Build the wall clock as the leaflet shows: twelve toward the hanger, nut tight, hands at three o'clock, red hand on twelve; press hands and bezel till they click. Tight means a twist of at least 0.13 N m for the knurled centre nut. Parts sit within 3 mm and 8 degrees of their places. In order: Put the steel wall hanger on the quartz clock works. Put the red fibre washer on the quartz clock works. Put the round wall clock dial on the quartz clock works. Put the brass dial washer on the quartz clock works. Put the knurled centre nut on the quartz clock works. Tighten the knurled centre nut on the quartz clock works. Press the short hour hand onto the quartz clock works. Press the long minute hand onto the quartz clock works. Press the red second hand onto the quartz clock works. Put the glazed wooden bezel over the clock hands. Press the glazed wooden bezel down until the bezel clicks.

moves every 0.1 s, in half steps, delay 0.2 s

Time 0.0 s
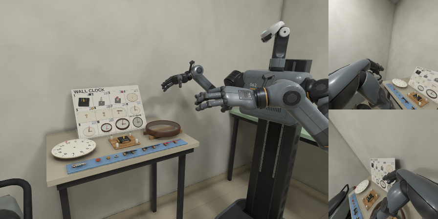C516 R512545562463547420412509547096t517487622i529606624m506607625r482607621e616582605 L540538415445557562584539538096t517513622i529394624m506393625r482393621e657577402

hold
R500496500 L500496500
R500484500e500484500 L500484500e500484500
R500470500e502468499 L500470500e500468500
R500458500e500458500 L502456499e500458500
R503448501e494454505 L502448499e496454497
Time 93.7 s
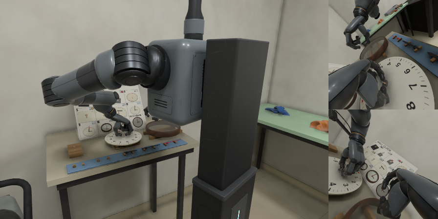C516 R481589534464591521422458547008t517529608i525563608m506544575r487540566e598520526 L445608508499600499411499455005t517470607i525440608m506456571r487459563e413529418

L503502496498594501500
L501500497498584501500t500494498i499507497m500500499r500500499
L500500496498576501500
L500502496498572501500
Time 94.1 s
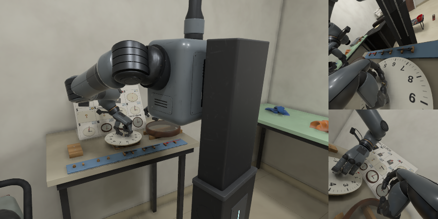C516 R481589534464591521422458547008t517529608i525563608m506544575r487540566e598520526 L446608507500600500404500528005t518470607i525440609m506456570r487459563e424529436

L500502496498570501500t500492497i499508496m500500499r500500499
L499500498500554500500t500491497i499509496
L499502498501534502500e514492515
L499502498501526502500t500490496i499510495m500500498r500500498
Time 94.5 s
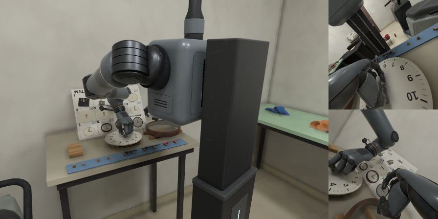C516 R481589534464591521422458547008t517529608i525563608m506544575r487540566e598520526 L446608506500600499432501574005t518470607i525440609m506456569r487459562e435529447

L498500501499492498500
L498500501499482498500t501488495i499511494
hold
Lt503488495i499512493m500500499r500499499
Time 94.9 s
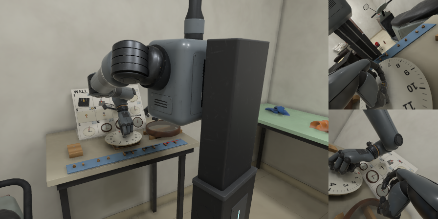C516 R481589534464591521422458547008t517529608i525563608m506544575r487540566e598520526 L446607506499600499447500585005t517470608i525441609m506456567r487459560e437528449

hold
L500500500500502500500t502490496i499510495m500499498r500499498
L500502500500510500500t502493497i499508496m500499498
L500502500500516500500m500499498
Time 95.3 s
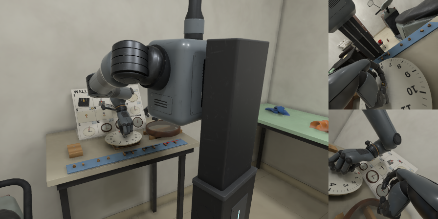C516 R481589534464591521422458547008t517529608i525563608m506544575r487540566e598520526 L446607506500600499440501580005t516470608i525441609m506456566r487458559e436528448

L500502500500518500500t502492497
L500502500500518500500t501490496i499510495
L498504501500518500500t501488495i499512493
L498504501500514500500t501487494i499513492
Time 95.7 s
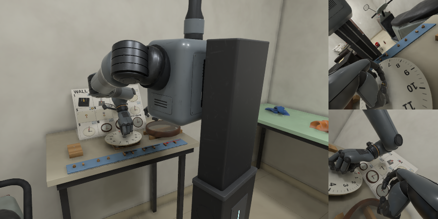C516 R481589534464591521422458547008t517529608i525563608m506544575r487540566e598520526 L446607506500600499448501586006t518470608i525440609m506455564r486458557e438528449

Lt501485493i499515491
Lr500499499
hold
hold
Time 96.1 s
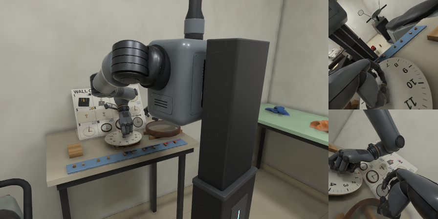C516 R481589534464591521422458547008t517529608i525563608m506544575r487540566e598520526 L446607506500600499456501590006t518470608i525440609m506455564r486458557e439528450

L498500501
hold
hold
hold
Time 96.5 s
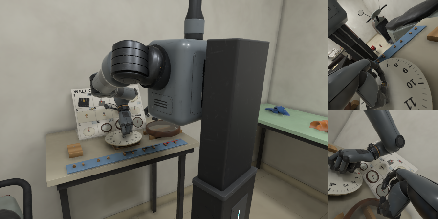C516 R481589534464591521422458547008t517529608i525563608m506544575r487540566e598520526 L446607506500600499456501590006t517470608i525440609m506455564r486457556e439528450

L500500500
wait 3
Lt502488495i499512493
Lt501495498i500505498
Lt500501500i500499500
hold
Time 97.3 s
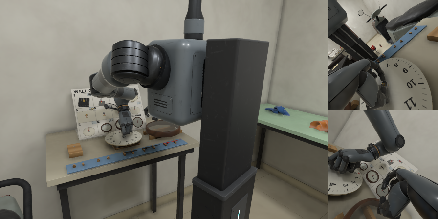C516 R481589534464591521422458547008t517529608i525563608m506544575r487540566e598520526 L446607506500600499456501590006t517470608i525440609m506455564r486457556e438528450

Lt500503500i500498500
Lt500503500i500497500
Li500497500
Li500497500m500501505r500502504
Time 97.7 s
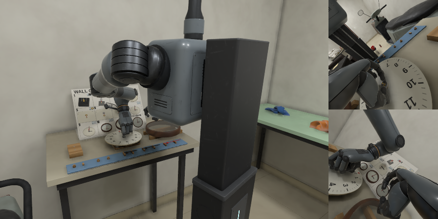C516 R481589534464591521422458547008t517529608i525563608m506544575r487540566e598520526 L446607506500600499457501590008t517471608i525439609m506455564r486457556e439528450

L500498500500498500500t500499500m500500506r500501505
L500494500500488500500t500499500m500500506r500501505
L500486500500474500500m500500506r500501506
L501476497501448502500m500501505
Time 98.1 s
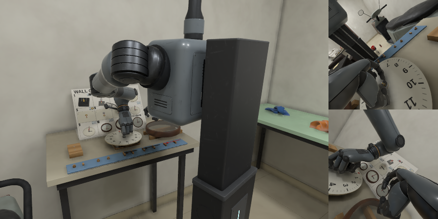C516 R481589534464591521422458547008t517529608i525563608m506544575r487540566e598520526 L446607506500600499455501589010t517472608i526436609m506455568r487458560e439528450

L504470494501424502500m500501504r500501504
L503474487503408501500e419494429
L502482481502402499500
L503488476501400497500
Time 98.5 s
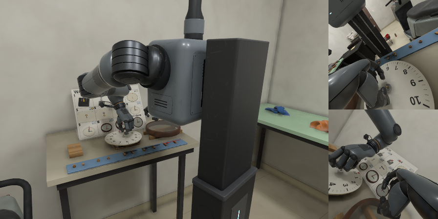C516 R481589534464591521422458547008t517529608i525563608m506544575r487540566e598520526 L447602506498600500421499562009t517472608i526436609m506456574r487459566e430527443

L503492476501400497500r500500501
L502494474501398497500e445496391
L502494474501398497500
L504496473504404498500
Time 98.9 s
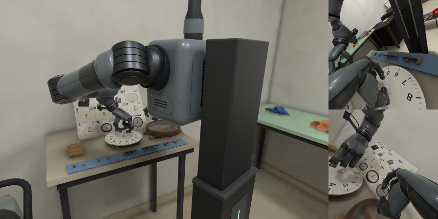C516 R481589534464591521422458547008t517529608i525563608m506544575r487540566e598520526 L447600501498600499400498493009t517472608i526436609m506456575r487459566e414527423

L505496470507410496500
L508496467512420494500
L510496463517430494500
L514496461519436493500
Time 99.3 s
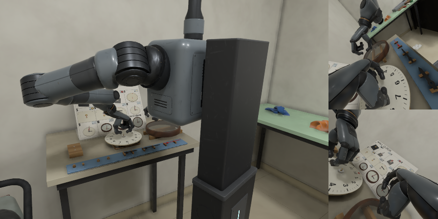C516 R481589534464591521422458547008t517529608i525563608m506544575r487540566e598520526 L447599496499600502428501430009t517472608i526436609m506456575r487459567e407524401

L514496461521436494500e547586386
L515498459521434494500e575608383
L513500455521432494500
L513508451519422493500
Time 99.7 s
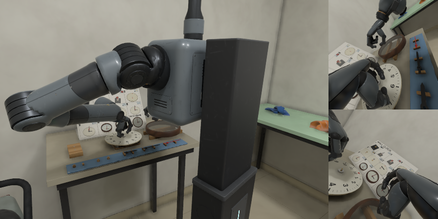C516 R481589534464591521422458547008t517529608i525563608m506544575r487540566e598520526 L450598488500599515469514406009t517472608i526436609m506456575r487459567e411534378

L515518445512410489500
L514524444505406488500e673596439
L511528447500408487500e661568468
L509524460499428489500e623544487
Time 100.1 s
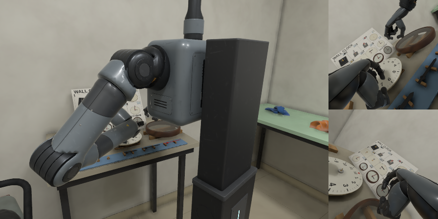C516 R481589534464591521422458547008t517529608i525563608m506544575r487540566e598520526 L453600478496597524528525407009t517472608i526436609m506456575r487459567e438558357

L507518474499452494500e581524497
L503510485498474496500
hold
hold
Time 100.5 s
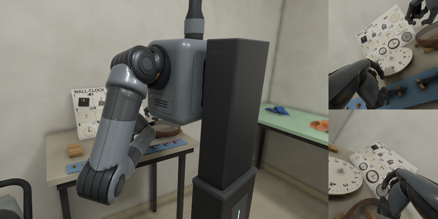C516 R481589534464591521422458547008t517529608i525563608m506544575r487540566e598520526 L455604470492597522568521430009t517472608i526436609m506456575r487459567e464568353

hold
L501510502492496497500
L501522502481494494500
L500530500474492493500
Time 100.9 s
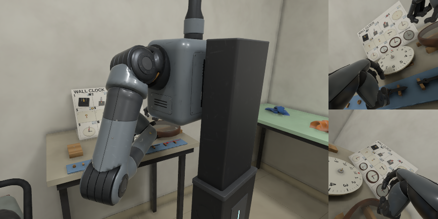C516 R481589534464591521422458547008t517529608i525563608m506544575r487540566e598520526 L455605469492598520570520431009t517472608i526436609m506456575r487459567e466568353

L498534501474492493500
L500528500484496495500
L500516500495498498500t500498500i500503500
Lt500495500i500505500
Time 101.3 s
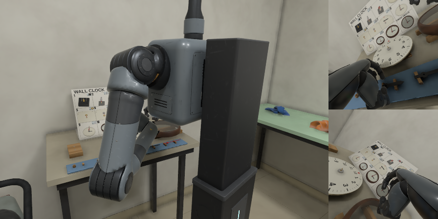C516 R481589534464591521422458547008t517529608i525563608m506544575r487540566e598520526 L455611469497600503575505433009t517472608i526436609m506456575r487459567e468572361

L500502500i500505500
Li500506500
Li500506500
Lt500498500i500506500
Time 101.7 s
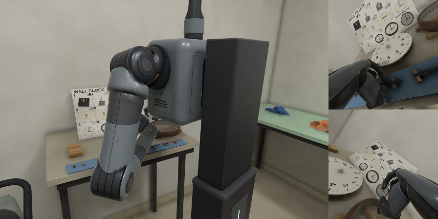C516 R481589534464591521422458547008t517529608i525563608m506544575r487540566e598520526 L455613469497600502575504434003t517468608i525440609m506456575r487459567e468573362

Lt500502500i500501499
Lt501498498i500503497m500500499r500500498
Lm500500497r500500497
L500496500t501495498i500504498
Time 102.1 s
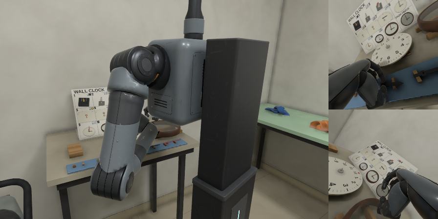C516 R481589534464591521422458547008t517529608i525563608m506544575r487540566e598520526 L455613469497600502575504434001t517468608i525444610m506456575r487459567e468573362

L501484502m500500497r500500497
L499472507504500500500m500500497r500500497
L491460527516500505500m500500497
L483452551529498508500m500500497r500500497
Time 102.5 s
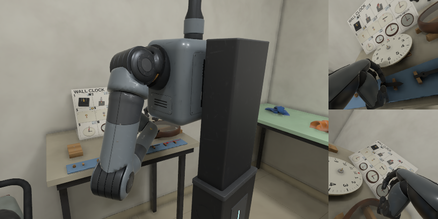C516 R481589534464591521422458547008t517529608i525563608m506544575r487540566e598520526 L455610469497600503575504434001t517468608i525444609m506456571r487459563e468573362

L476456582530498507500e484512544
L471468602524498503500m500500497r500499497e478518576
L464484615498496496500e479522625
L466496614472496489500e465508661
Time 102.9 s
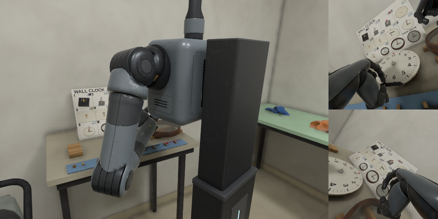C516 R481589534464591521422458547008t517529608i525563608m506544575r487540566e598520526 L451601483492597521575520437001t517468608i525444609m506456568r487459560e467574367

L477500592465498489500e451488646
L485500559471500492500e453478602
L491500527485500497500e473486552
Le490494516
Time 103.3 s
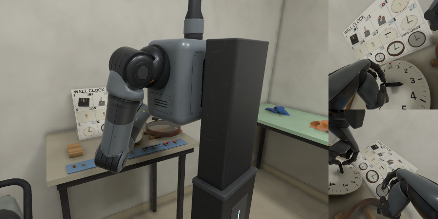C516 R481590535464591521422458547008t517529608i525563608m506544575r487540566e598520526 L445601504498600504577504437001t517468608i525444609m506456566r487458558e459576396

hold
L501498497502500499500
L500500500
L498500501500498500500
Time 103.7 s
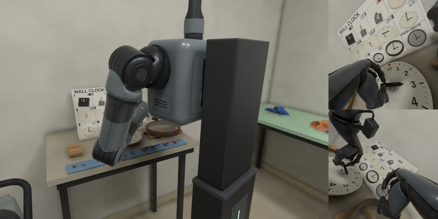C516 R481589534464591522422458547008t517529608i525563608m506544575r487540566e598520526 L444601506499600500577500437001t517468608i525444609m506456566r487458558e455574403

L500502500500494500500e496498505
L500504500500488500500e492496506
L500510500500486500500
L501514502500486500500e496498506
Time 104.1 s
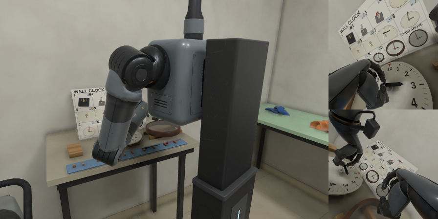C516 R481589534464591521422458547008t517529608i525563608m506544575r487540566e598520526 L444601506500600500579500439001t517468608i525444609m506456566r487458558e455574403

L502518499499490498500e496498505
L500516500
L499518498500498500500
L500516500
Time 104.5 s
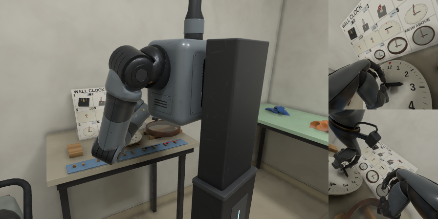C516 R481589534464591521422458547008t517529608i525563608m506544575r487540566e598520526 L444604506500600500584500446001t517468608i525444609m506456566r487458558e454573404

L500512500
L500512500
hold
hold
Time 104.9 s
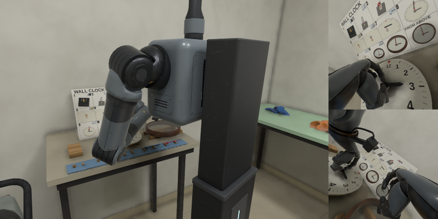C516 R481589534464591522422458547008t517529608i525563608m506544575r487540566e598520526 L444606506500600500585500447001t517468607i525444609m506456566r487458558e455573404

Lt501494498i499505498m500499499
Lt502490496i499508496
Lt502488495i499510495r500499499
L500512500m500500499
L500516500
L500520500m500500499r500500499
L500522500
L500524500
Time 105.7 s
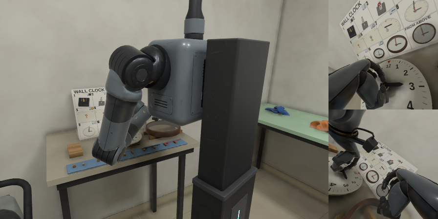C516 R481589534464591522422458547008t517529608i525563608m506544575r487540566e598520526 L444606506500600501585501447002t517468607i525444609m506455564r486457557e455573404

Lt502488496i499511494
hold
hold
Le481494498
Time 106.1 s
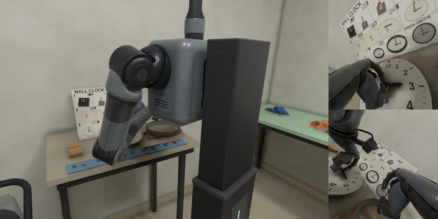C516 R481589534464591522422458547008t517529608i525563608m506544575r487540566e598520526 L444607506500600501585501447002t516469606i525444608m506455564r486458557e455573404

L500520500497502499500e451482500
Le435472504
L502520499e432464508
Le432458512
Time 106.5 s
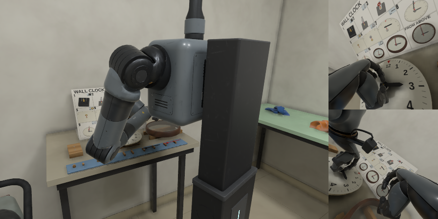C516 R481589534464591522422458547008t517529608i525563608m506544575r487540566e597520526 L444607506500600501584501446002t516468606i525444608m506455564r486458557e450572404

R498506492498506501500 L502516499t501494498i499506497e447464511
R498510474496514505500 L502508499t500501500i500501500e474482506
R497520441488528508500 L502502499i500499500
R498528407482546514500 Lt500502500i500498500
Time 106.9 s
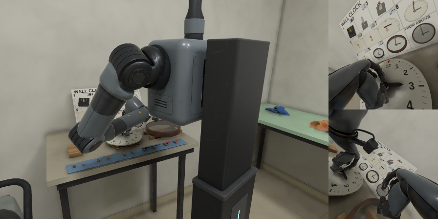C516 R481590532464591522424458550008t517529608i525563608m506544575r487540566e597521526 L444607506500600501584501446002t516468606i525444608m506455564r486458557e436564406

R497534380477560512500 Lt500503500i500497500
R496536369473566505500e434660428 L501500497t500504500i500497500
R494536369469564496500e415650408 L499498498t500509502i501488500m500501504r500501504
R494536373465562489500e408632390 Lt501512501i502484500m500501507r500502506
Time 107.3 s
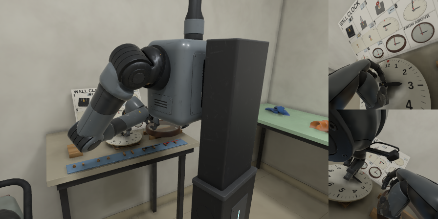C516 R481597512465591521451462578008t517529608i525563608m506544575r487540566e593542519 L444607506500600500584500446006t516471606i525442608m506455564r486458557e435563407

R495530393466554486500e418600391 L498496501t501510501i501486501m500501507r500502507
R495520424474538489500e439560416 L500488500t501505500m500500506r500501505e489490505
R498512456485522492500 L494478496504504503500m500500504r500500504e479484495
R500506482 L485468492510510506500i500499500m500500503e472484476
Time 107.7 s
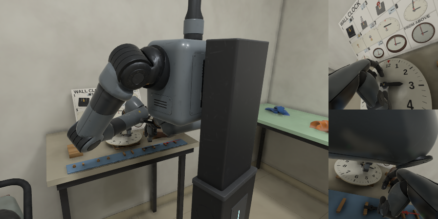C516 R480604487478597511486486598008t517529608i525563608m506544575r487540566e576569498 L444606506500600500584500446025t517483607i526426609m506457571r487460563e435563407

R500502496497502499500 L460466480521524514500r500500502
L429468462533542526500
L407474446537554528500e434432352
L399480442530562528500e442408355
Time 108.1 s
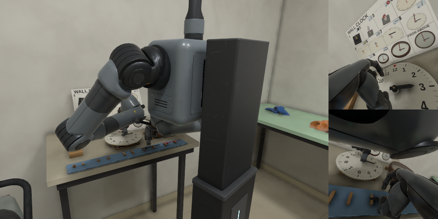C516 R481605484481598507493491599008t517529608i525563608m506544575r487540566e571573492 L438599504493599512576513437026t517483608i527425609m506457574r487460566e429559400

L412484451520556521500e461412388
L438490466509540513500
L464494482503524505500
L483498493501510502500
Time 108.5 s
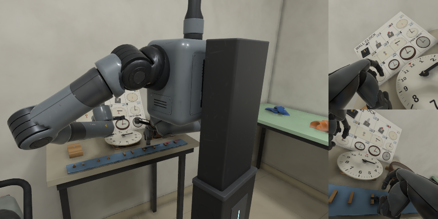C516 R480605483482598508492491599008t517529608i525563608m506544575r487540566e571573492 L418595493485593534541538417026t517483608i527425609m506457574r487460567e417543372

hold
hold
hold
R498510501497502490500
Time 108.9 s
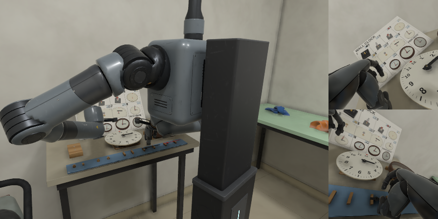C516 R480605483481598507493491599008t517529608i525563608m506544575r487540566e571573492 L415594491486592536534539414026t517483608i527425609m506457574r487460567e416538367

R496520500494504480500e477514473
R494530501494506476500e473518455
R496534500494506476500e475518452
R497528499496504484500e485512463
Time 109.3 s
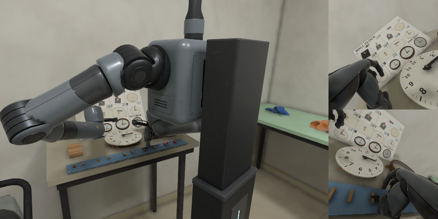C516 R480608483491599505494494600008t517529608i525563608m506544575r487540566e569574489 L415594492486592536535539415026t517483608i527425609m506457574r487460567e416538367

R500518500t500503500i500498501e498506474
R501508502t500505500i499496501e503502480
R500504500500500500500t500505500i499495500e504502482
Ri499495500e503502489
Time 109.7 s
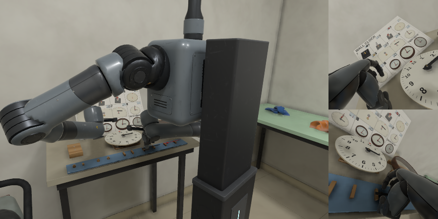C516 R480613483501600503496497600006t517530608i525562609m506544575r487540566e566577481 L415594491486592536535539415026t517483608i527425609m506457574r487460567e416538367

Rt500502500i499494500
Rt500502500
Rt500498499i500499499
Rt501501498i500498498m500500499r500500499
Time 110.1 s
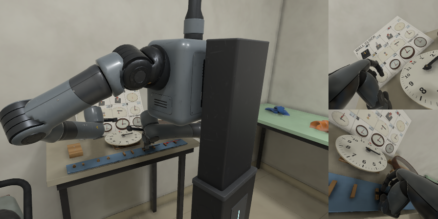C516 R480613483501600503496497600000t517534608i525556610m506544575r487540566e567577479 L415595491486592536535539415026t517483608i527425609m506457574r487460567e416538367

R500500500t501503497i500497497m500500497r500500497e504502494
R500496500e503502485
R500486500500498500500t501504499i500496499m500500497r500500497e503502483
R496476502501496502500m500500497r500500497e503502485
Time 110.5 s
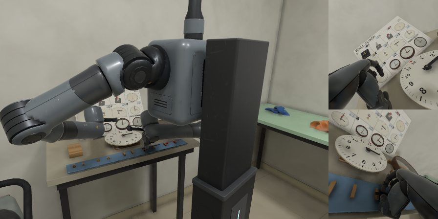C516 R480613483501600503496497600000t517533607i525556609m506544573r487540565e567577478 L415595491486592536535539415026t517483608i527425609m506457574r487460567e416538367

R487468509506482508500i500496498m500500497e512500492
R476464519512466514500m500500497r500500497e526494516
R461464533519444524500
R447468545524426530500m500500497r500501498
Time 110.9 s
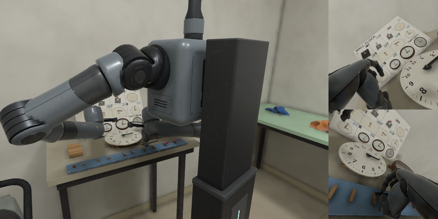C516 R478608485496600506487494599000t517533608i525555609m506544569r487540561e568578475 L415595491486592536535539415026t517483608i527425609m506457574r487460567e416538367

R439474551523416527500
R434482551517414516500e531432628
R431490553509412495500t501505498m500501498r500501499e493420636
R428498552503412476500e455408637
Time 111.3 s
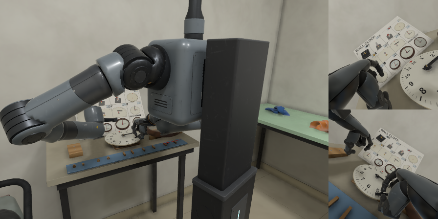C516 R465601494473596513440473576000t517533608i525555609m506544566r487541559e577571493 L415594491486592536535539415026t517483608i527425609m506457574r487460567e416538367

R429502550500418464500e423396627
R436504546498428461500e402390608
R451500536497444468500
R468498525498462479500
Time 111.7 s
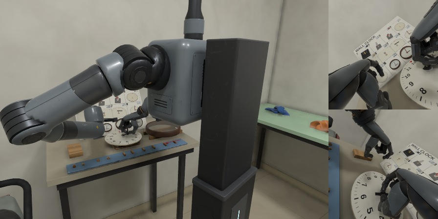C516 R451601505487599502404487526000t517533608i525555609m506545565r487542558e569552521 L415594492486592536535539415026t517483608i527425609m506457574r487460567e416538367

R484498513498480487500
hold
hold
hold
